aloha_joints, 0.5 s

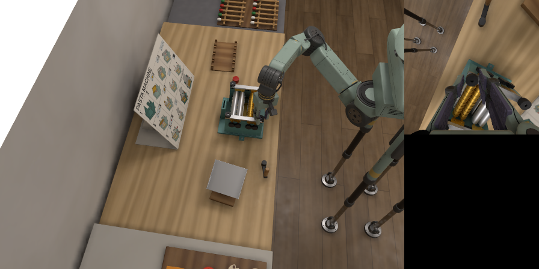R joints 48 108 -67 110 -65 104 -48, 633 83 146, 0 0 -100, 89 46 0, 31. Torso joints 549. Base. Camera 704 968 1387, 11 -52 -85, -99 -17 -2
[0.830, 1.884, -1.177, 1.914, -1.131, 1.813, -0.845, 0.26, 0.549, 0.000, 0.000, 0.000]

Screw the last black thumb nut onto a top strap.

[0.827, 1.873, -1.170, 1.913, -1.138, 1.823, -2.037, 0.26, 0.549, 0.000, 0.000, 0.000]
